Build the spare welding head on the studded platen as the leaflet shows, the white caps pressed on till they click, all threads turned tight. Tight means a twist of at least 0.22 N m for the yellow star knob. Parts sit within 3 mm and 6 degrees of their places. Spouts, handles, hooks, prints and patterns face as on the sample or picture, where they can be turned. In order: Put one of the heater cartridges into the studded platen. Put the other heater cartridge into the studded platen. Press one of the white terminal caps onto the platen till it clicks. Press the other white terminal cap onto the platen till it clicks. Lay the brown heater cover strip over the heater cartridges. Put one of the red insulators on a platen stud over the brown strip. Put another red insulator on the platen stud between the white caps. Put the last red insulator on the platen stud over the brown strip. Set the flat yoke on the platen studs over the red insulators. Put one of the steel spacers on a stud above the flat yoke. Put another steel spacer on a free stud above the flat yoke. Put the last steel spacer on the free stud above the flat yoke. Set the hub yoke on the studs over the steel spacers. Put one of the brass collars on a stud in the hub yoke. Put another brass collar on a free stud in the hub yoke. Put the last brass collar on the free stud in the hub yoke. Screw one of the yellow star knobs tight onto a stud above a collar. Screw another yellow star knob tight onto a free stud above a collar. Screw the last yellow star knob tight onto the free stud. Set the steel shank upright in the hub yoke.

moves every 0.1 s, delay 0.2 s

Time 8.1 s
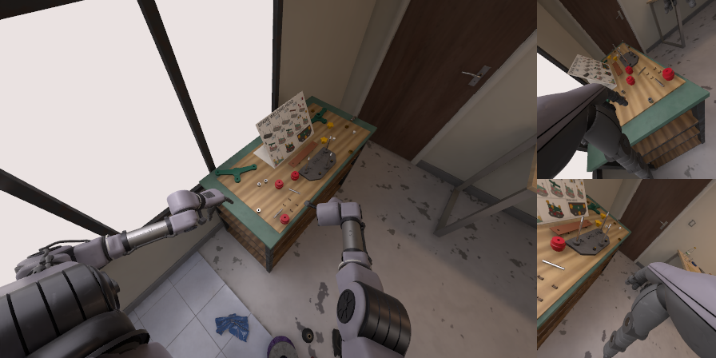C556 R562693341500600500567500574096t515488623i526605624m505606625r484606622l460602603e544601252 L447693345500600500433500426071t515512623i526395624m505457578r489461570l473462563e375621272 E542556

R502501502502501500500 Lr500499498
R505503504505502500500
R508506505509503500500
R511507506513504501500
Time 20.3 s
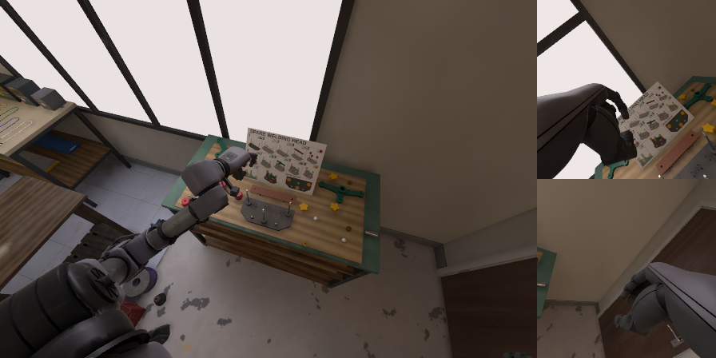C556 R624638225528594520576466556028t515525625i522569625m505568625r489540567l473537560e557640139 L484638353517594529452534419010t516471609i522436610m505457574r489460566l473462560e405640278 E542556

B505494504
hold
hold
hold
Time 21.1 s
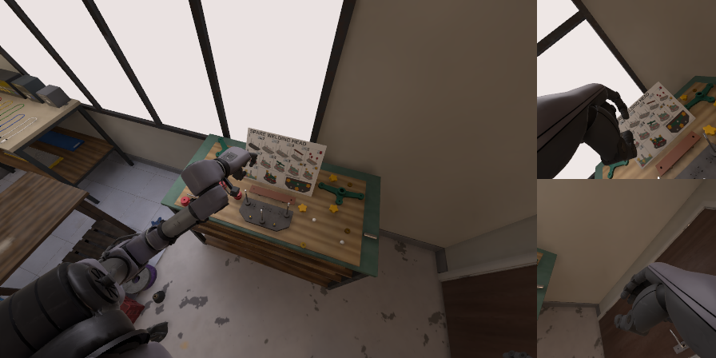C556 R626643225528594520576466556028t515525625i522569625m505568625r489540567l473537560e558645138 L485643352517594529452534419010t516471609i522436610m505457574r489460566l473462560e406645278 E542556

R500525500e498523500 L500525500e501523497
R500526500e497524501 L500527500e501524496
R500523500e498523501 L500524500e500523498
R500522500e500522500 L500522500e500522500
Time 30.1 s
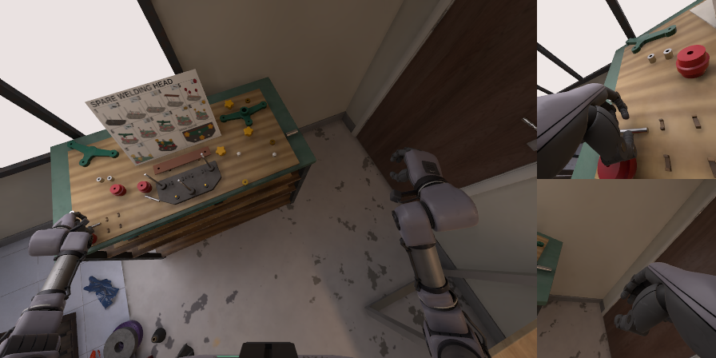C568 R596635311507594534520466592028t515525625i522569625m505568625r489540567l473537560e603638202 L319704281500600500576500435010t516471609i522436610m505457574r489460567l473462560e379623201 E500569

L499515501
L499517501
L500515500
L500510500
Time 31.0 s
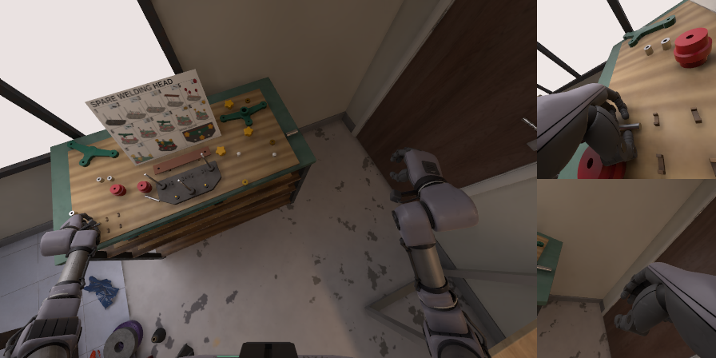C568 R596635311507594534520466592028t515525625i522569625m505568625r489540567l473537560e603638202 L319711281500600500577500436010t516471608i522437609m505457574r489460567l473462560e384628207 E500569

Lt500496500i500504500
L500500499
Lt500496500i500504500
Lt500497500i500504500
Li500504500
Lt500498500i500504500
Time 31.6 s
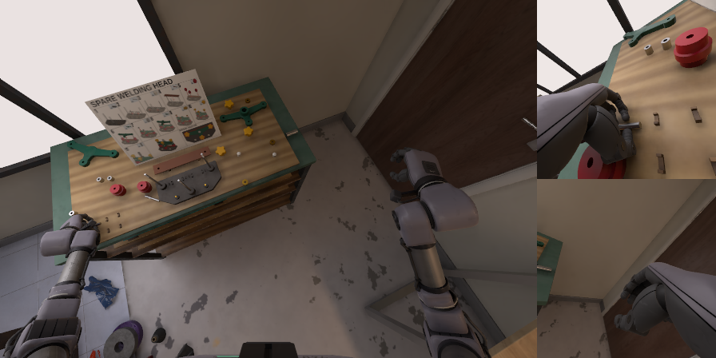C568 R596635311507594533520466592028t515525625i522569625m505568625r489540567l473537560e603638202 L319711281500600500577500436004t516467608i522441609m505457574r489460567l473462560e384628207 E500569

Lt500497500i500504500
Lt500499500i500500501
Lt500499499i500501499r500500499l500500499
Lt500497498i500503498m500500497r500500497l500500497
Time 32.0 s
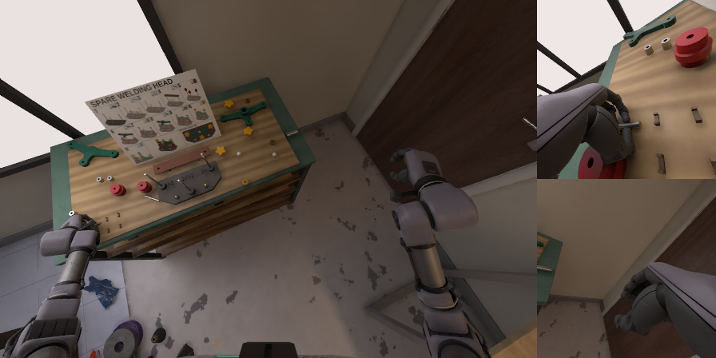C568 R596635311507594534520466592028t515525625i522569625m505568625r489540567l473537560e603638202 L319711281500600500577500436000t516466608i522444610m505457574r489460567l473462560e384628207 E500569

hold
Lt501496499i500504498m500500497r500500497
Lm500500497r500500497l500500498
Lm500500497r500500497l500500498
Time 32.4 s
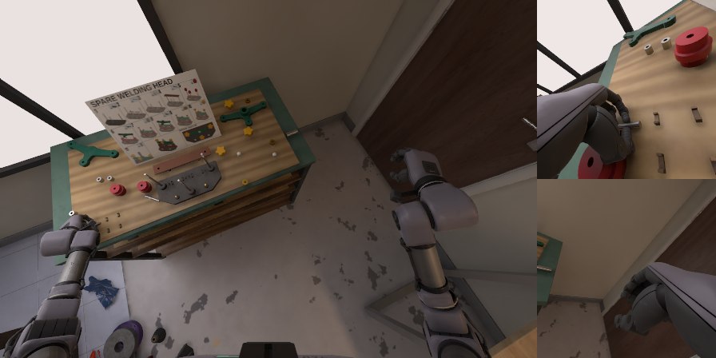C568 R596635311507594534520466592028t515525625i522569625m505568625r489540567l473537560e603638202 L319711281500600500577500436000t515465607i522445609m505456571r489460563l473462557e384628207 E500569

Lm500500497r500500497l500500498
Rt500496501i501505502m500496498 Lm500500497r500500497l500500498
Rt499485502i501517503m500483486 Lm500500497l500499498
Rt500472500i503527501m500476469
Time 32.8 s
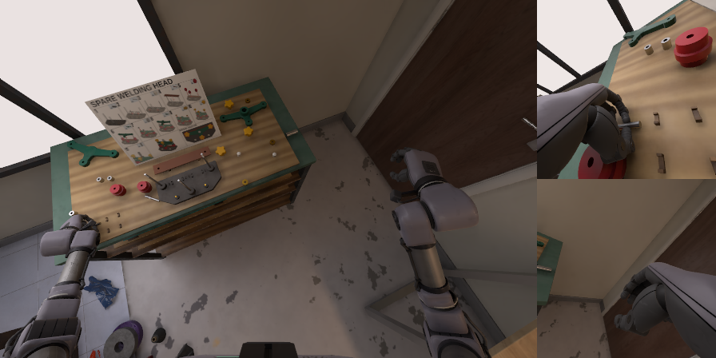C568 R596635311507594534520466592029t515525625i523570625m505568625r489540567l473537560e603638202 L319711281500600500577500436000t516465608i522445609m505456567r489460560l473462555e384628207 E500569

Rt500468498i503529498m500481458 Lm500499498r500499499l500499498
Rt500476497i502520497m500492465
Rm500498483
Rm500499494
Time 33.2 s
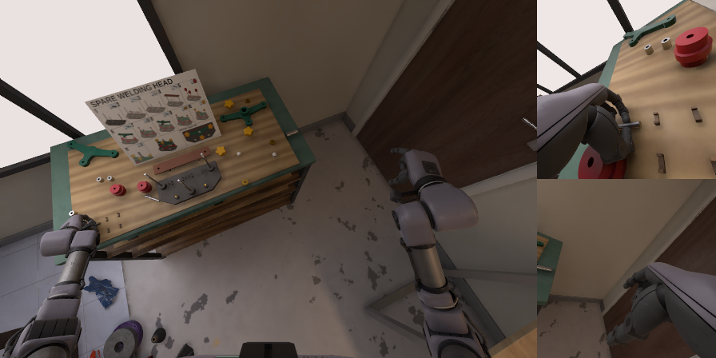C568 R596635311507594534520466592065t515492624i526602626m505543582r489540567l473537560e603638202 L319711281500600500577500436000t516465608i522445609m505456565r488459558l473461552e384628207 E500569

Rm500500497
hold
Rt500507501i499495501 L500499500
Rt500511502i499492501 L501492501
Rt500513501i499490500 L505484503
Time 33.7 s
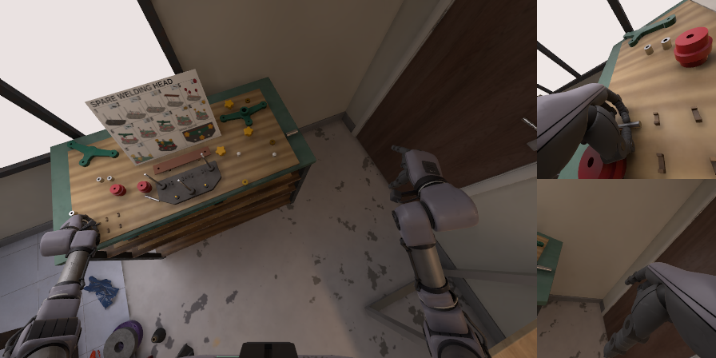C568 R596635311507594534520466592071t515488623i526605625m505543575r489540567l473537560e603638202 L319711281500600500577500436000t516465608i522445609m505455564r488459558l473461552e383628207 E500569

Rt500512498i499490500 L514473509
Rt500511492i499490496 L526467515499499500500
Rt500511488i499490492 L534463521498500499500
Rt501510486i500490487 L538464524498500498500
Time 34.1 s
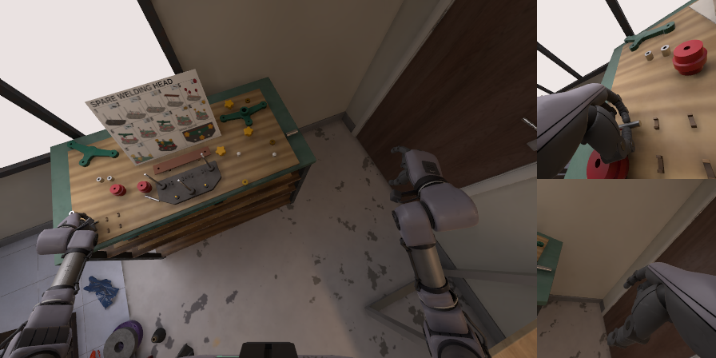C568 R596635311507594533520466592048t515504623i525592625m505543574r489540567l473537560e603638202 L323703283500600500577500436000t516465608i522445609m505455564r488459558l473461552e379623201 E500569

Rt501510491i500490488 L541464525497500498500
Rt500510495i499490492 L542466525497500498500
Rt500510499i499490497 L542467526497501498500
Rt500506500i499490499 L542468527497501498500
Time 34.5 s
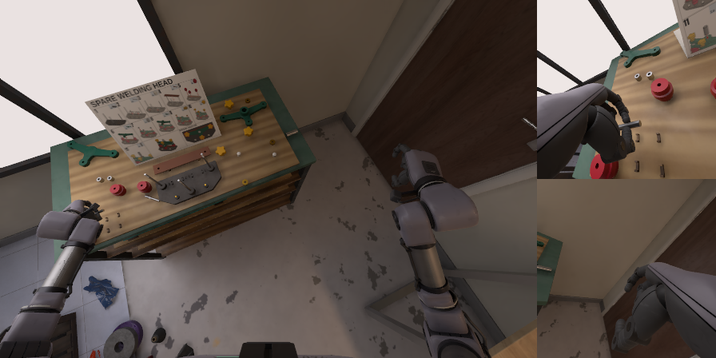C568 R596635311507594533520466592028t516517609i524577611m505543574r489540567l473537560e603638202 L339689292501600496577497437000t516465608i522445609m505455564r488459558l473461552e377621200 E500569

Rt500503500i499495500 L544469528497500498500
Ri500495500 L545471528497500498500
Ri500496500 L546473528497500499500
Rt500501500 L546474528497501499500
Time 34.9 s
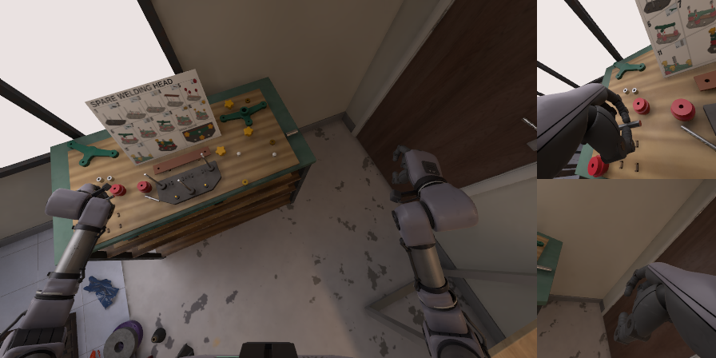C568 R596635311507594534520466592015t516525609i523567610m505543574r489540567l473537560e603638202 L356676302503600493577493437000t516465608i522445609m505455564r488459558l473461552e384628209 E500569

Rt500503500 L547478529497501498500
Rt500502500 L548481530497500498500
Rt500503499i500496499m500500499r500500499l500500499 L549486530497500499500
Rt500501500i500501500m500501500l500501500 L549493530497500499500
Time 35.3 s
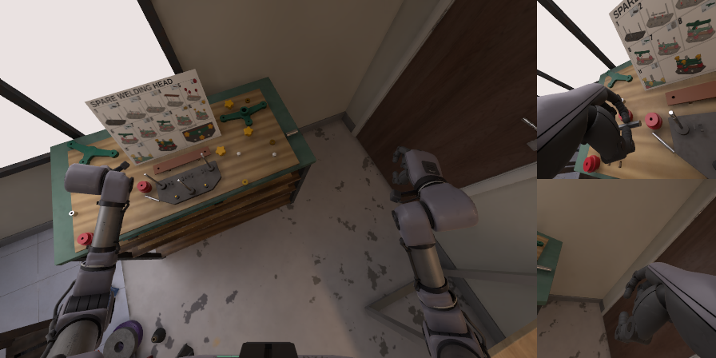C568 R596635311507594534520466592011t516527609i522563610m505543574r489540567l473537560e603638202 L375666314505599489576489436000t516465608i522445609m505455564r488459558l473461552e403639227 E500569

Rt500501499i500499499m500501500 L546507528497500499500
Rt500501500i500502500m500500501 L542522526497500499500
R500500500 L531539518
Rl500499500 L518550510499501500500
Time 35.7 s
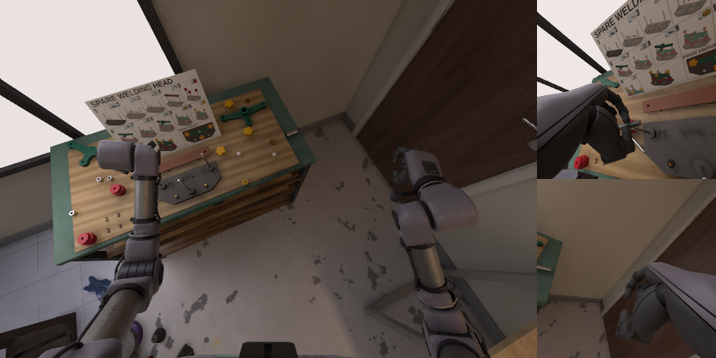C568 R596635311507594534520466592009t516529608i522562609m505544574r489540566l473538560e603638202 L395665325506599485576485437000t516465608i522445609m505455564r488459558l473461552e426642242 E500569

Rm500500499 L506557503
L501558500
L499553499
L499546499
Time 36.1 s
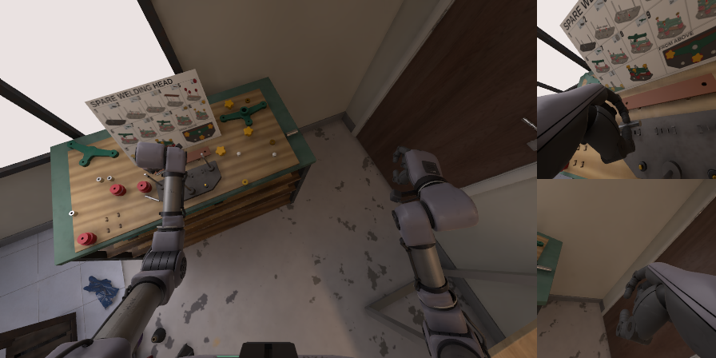C568 R596635311507594534520466592009t516529608i522563609m505544574r489540566l473537560e603638202 L402685329506598483576484437000t516465608i522445609m505455564r488459558l473461552e433644242 E500569

L498531500
L499519499
L499508499
hold
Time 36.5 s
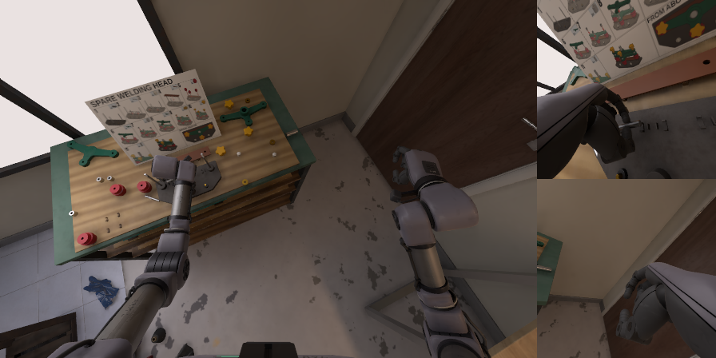C568 R596635311507594533520466592009t516529608i522563609m505544574r489540566l473537560e603638202 L402702329507598483576484437000t516465608i522445609m505455564r488459558l473461552e434644242 E500569

L499500500
hold
hold
hold
L500500501500501499500
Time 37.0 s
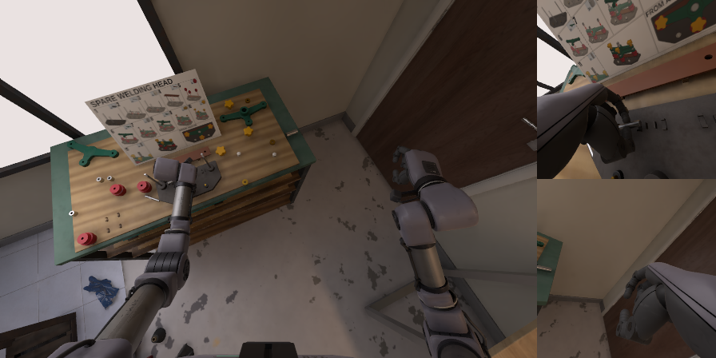C568 R596635311507594533520466592009t516529608i522563609m505544574r489540566l473537560e603638202 L402703329507598484576484437000t516465608i522445609m505455564r488459558l473461552e434644241 E500569

L500501501500504499500
L499502501500507499500
L499504501501509499500
L499506501501508499500
L500506500500506499500
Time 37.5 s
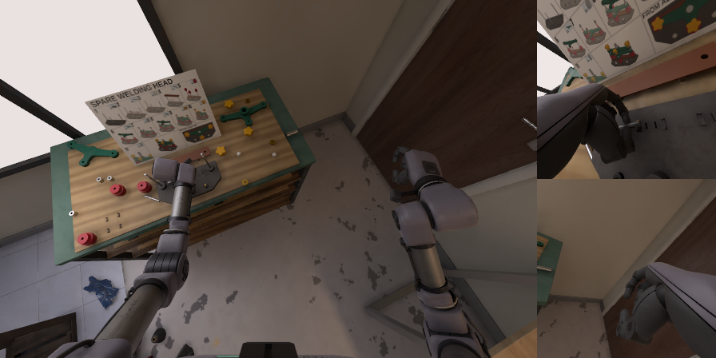C568 R596635311507594534520466592009t516529608i522563609m505544574r489540566l473537560e603638202 L401704329507598483571483432000t516465608i522445609m505455564r488459558l473461552e432644241 E500569

L500506500
L500506500
hold
hold
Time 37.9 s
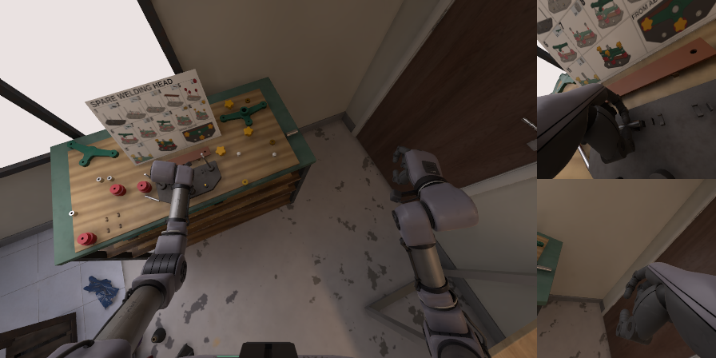C568 R596635311507594534520466592009t516529608i522563609m505544574r489540566l473537560e603638202 L401706329507598483566483427000t516465608i522446609m505455564r488459558l473461552e432644241 E500569

hold
R498505492500501500500 L500501500500501500500t500498499i500501500
R497512484499502501500 Lt500499500i500501500
R494523473497507502500 Lt500501500i500499500
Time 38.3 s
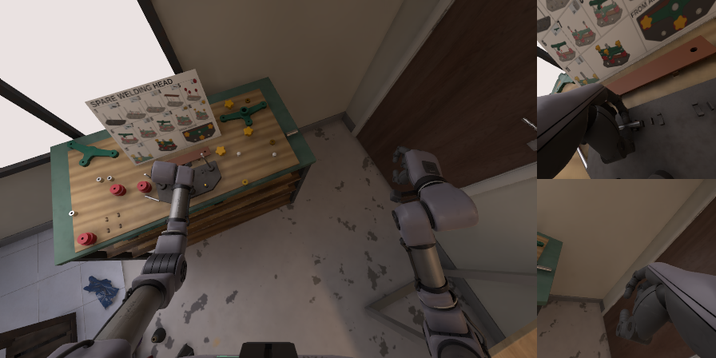C568 R596636310507594534520466592009t516529608i522563609m505544574r489540566l473537560e603638201 L402707330507598483566483426000t515465608i522446608m505455564r488459558l473461552e432644240 E500569

R494530467495513503500 L500500500
R491536465494517504500 L499493500t500501500i500498500
R493539467493519505500 L499485499t500501500i500498500
R494541471493519505500 L501472497502502501500i500496500m500500502r500500502l500500502
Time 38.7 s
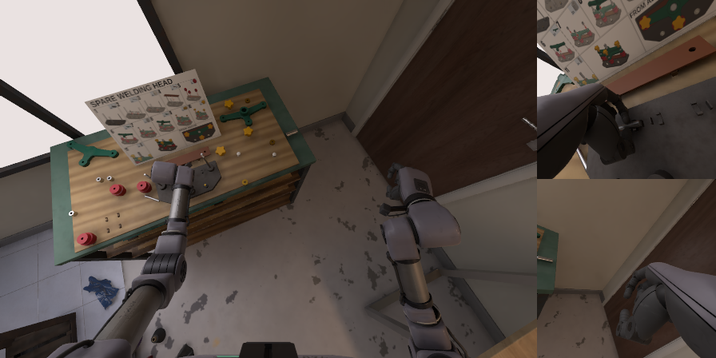C568 R593647298508596527535472589009t516529608i522563609m505544574r489540566l473537560e588644190 L401706329506598483565483426002t515467608i522445608m505455564r488459558l473461552e432644240 E500569

R495542474493519504500 L502460494505504502500m500501505r500501505l500501504
R495545476493520504500 L504451490508508503500i500497501m500501507r500501506l500501505
R495545479493519504500 L504449487510512504500m500500506r500501505l500501505
R497546483493519505500 L505447487512514504500m500500505r500500503
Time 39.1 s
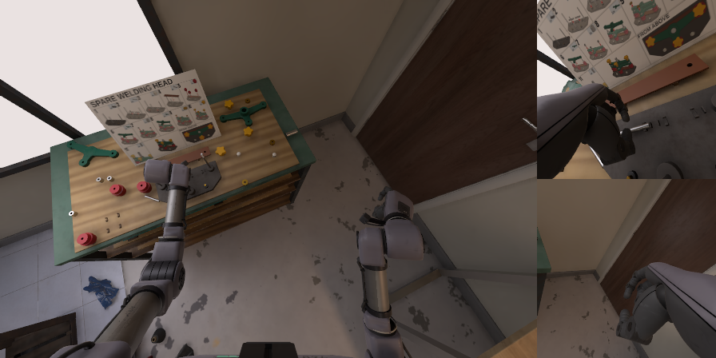C568 R590665286507599516560483578009t516529608i522563609m505544574r489540566l473537560e564649183 L402691327503599489561490422004t515467608i522441609m505456569r489460562l473462556e430647233 E500569

R498549486493519505500 L505446486513515504500r500500502
R498549490494518504500 L504448485513514504500l500500501
R499550493494517504500 L504448486513514504500
R500546495495513503500 L504447485513515504500
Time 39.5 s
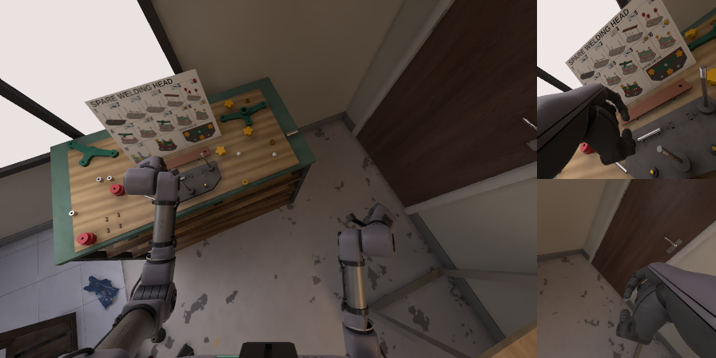C568 R589684280503600505580495560009t516529608i522563609m505544574r489540566l473537560e555649182 L403669322496600507545508411004t515468608i522440609m505456574r489460566l473462559e424649220 E500569

R500537497497508502500 L504448486513514504500
R499523499 L504448485513513504500
L504450486511512504500
L503460489507509502500
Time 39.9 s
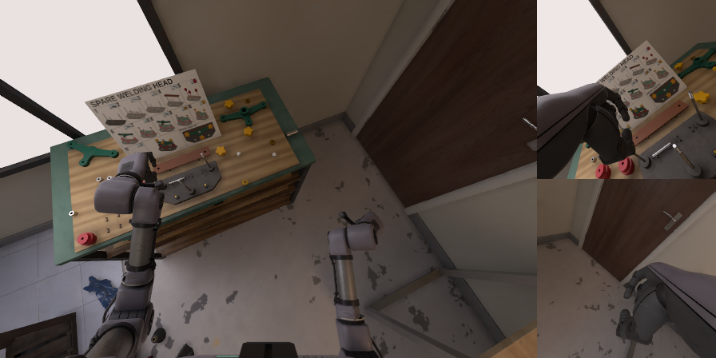C568 R589700278500600500587500549009t516529608i522563609m505544574r489540566l473537560e554650185 L405648317493596527526527407004t515468608i522440609m505456574r489460566l473462559e409645209 E500569

L502472493503504501500
L501486497501501500500
hold
hold
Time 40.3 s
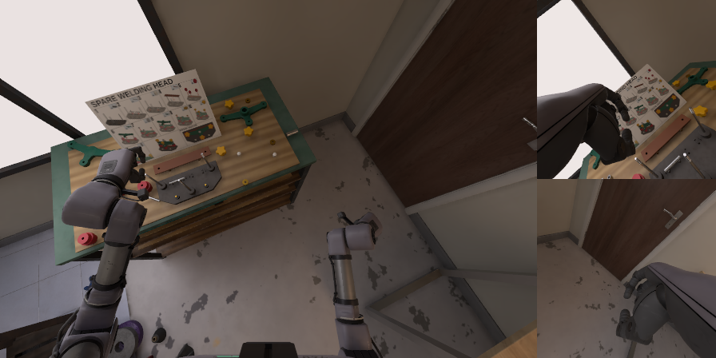C568 R589700278500600500587500549009t516529608i522563609m505544574r489540566l473537560e554650185 L406635314493594533518534408004t515468608i522440609m505456574r489460566l473462559e397638206 E500569

hold
B500502501
B500507505
B500515510
B500524516
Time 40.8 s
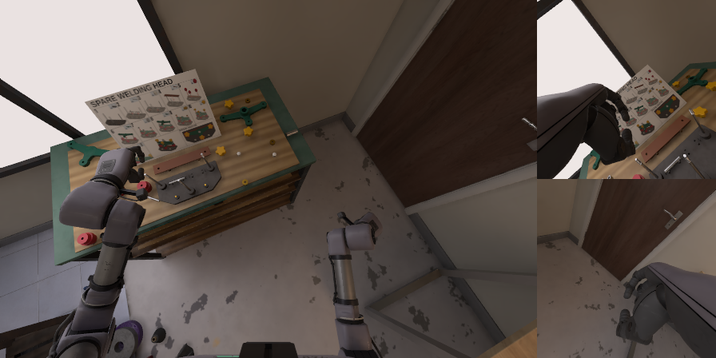C568 R589700278500600500587500550009t516529608i522563609m505544574r489540566l473537560e553650185 L405635314494594533518534408004t515468608i522440609m505456574r489460566l473462559e395638205 E500569

B500533521
B500540525
B500548530
B500554534
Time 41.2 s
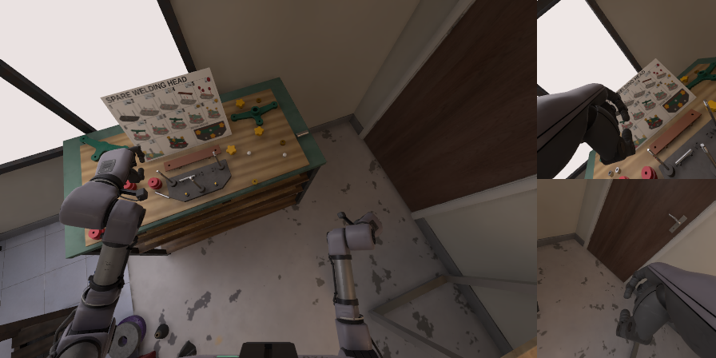C569 R583701281500600500586500552009t516529608i522563609m505544574r489540566l473537560e547651187 L399636312493594533520534408004t515468608i522440609m505456574r489460566l473462559e390639202 E500569

B499559538
B498564541
B498568544
B498572546
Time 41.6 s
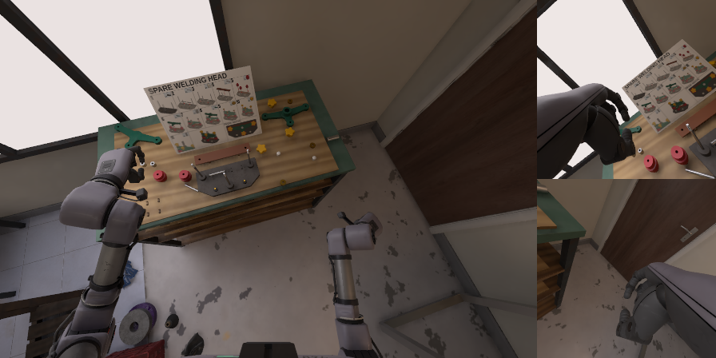C569 R577695283500600500585500553009t516529608i522563609m505544574r489540566l473537560e543645189 L393631310492594533522534409004t515468608i522440609m505456574r489460566l473462559e384633200 E500569

B498574547
B498575548
B498575548
B498575549
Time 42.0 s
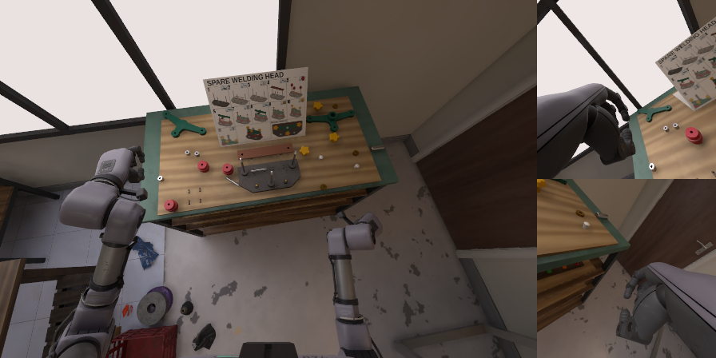C569 R577698279500600500585500553009t516529608i522563609m505544574r489540566l473537560e543648186 L393633308492594533521534408004t515468608i522440609m505456574r489460566l473462559e384636197 E500569

B498572547
B498570545
B499569544
B499563540
